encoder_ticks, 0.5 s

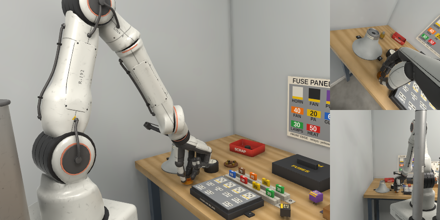R joints 21 12 138 121 13 -129, 532 -104 35, 3 13 -99, 97 -25 0, 18, tips 21 46 176, 34 86 178, 9 86 178, -14 57 90, -30 56 81. Torso joints 562. Base. Camera -452 -544 536, 86 45 -22, 44 -89 -7
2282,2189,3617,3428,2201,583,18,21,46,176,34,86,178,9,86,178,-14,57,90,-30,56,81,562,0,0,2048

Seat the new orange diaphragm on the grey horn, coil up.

2280,2104,3612,2959,2173,1075,3,22,51,175,33,82,177,9,84,177,-14,59,84,-30,58,76,562,0,0,2048
